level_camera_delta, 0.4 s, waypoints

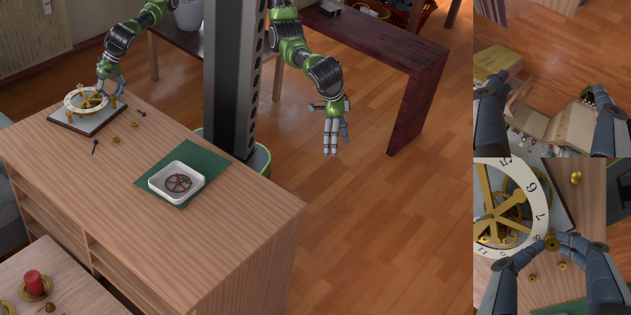R -418 1189 1658, 1 100 1, 79 -1 61, 16, tips 0 -18 144, 12 14 146, -12 16 145. L 348 1016 1205, 15 88 -45, 49 33 81, 126, tips 0 75 145, 12 -74 147, -12 -74 147. Base. Camera 2073, 3 67 74, 100 -4 0

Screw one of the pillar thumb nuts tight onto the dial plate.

R500500501500614501485t500515494i500490496m500489496 L500500500500500500500 B500501500
